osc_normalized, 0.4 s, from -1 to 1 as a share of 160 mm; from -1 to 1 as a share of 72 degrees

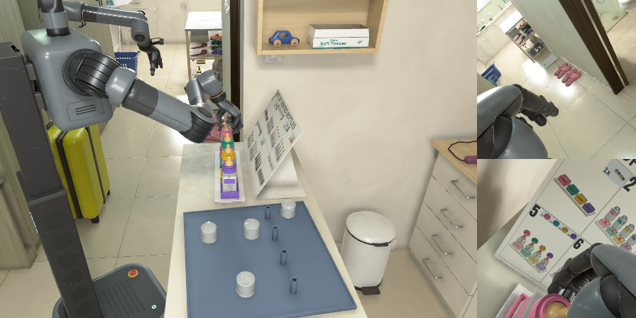R 586 -71 980, -16 11 -98, 81 -55 -19, 40, tips 16 18 123, 26 73 125, 6 75 124, -14 43 56. L 517 424 1119, 1 0 -100, -64 -77 0, 96, tips 17 13 122, 29 -106 123, 6 -107 125, -18 -107 121. Camera -177 -1183 1627, 51 69 -51, 81 -59 0

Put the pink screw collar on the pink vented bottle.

[0.002, -0.012, 0.002, 0.001, -0.002, -0.325, 0.48, 0.000, 0.000, 0.000, 0.000, 0.000, 0.000, 0.000, 0.000, 0.000, 0.000, 0.000, 0.000, -0.001, 0.001, 0.000, 0.000, 0.000, 0.000, -1.00, 0.000, 0.000, 0.000, 0.000, 0.000, 0.000, 0.000, 0.000, 0.000, 0.000, 0.000, 0.000]
